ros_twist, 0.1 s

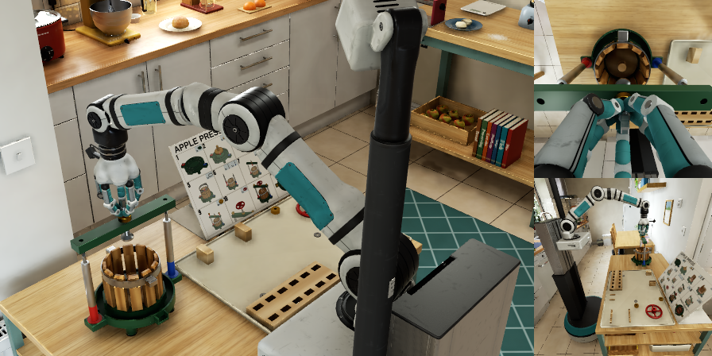R 724 108 319, -2 -2 -100, -81 -59 3, 9, tips 0 -10 145, 11 -3 146, 8 11 146, -8 11 146, -11 -3 146. Base. Camera -493 864 1251, 60 -61 -52, -72 -70 0

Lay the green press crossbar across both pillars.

twist: {linear: {x: 0.003, y: 0.006, z: -0.012}, angular: {x: 0.00, y: 0.00, z: 0.00}}
gripper: {position: 0.020}
thumb: {thumb_x: 0.000, thumb_y: 0.000, thumb_z: 0.000}
index: {index_x: 0.000, index_y: 0.000, index_z: 0.000}
middle: {middle_x: 0.000, middle_y: 0.000, middle_z: 0.000}
ring: {ring_x: 0.000, ring_y: 0.000, ring_z: 0.000}
little: {little_x: 0.000, little_y: 0.000, little_z: 0.000}
cmd_vel: {linear: {x: 0.000, y: 0.000}, angular: {z: 0.00}}
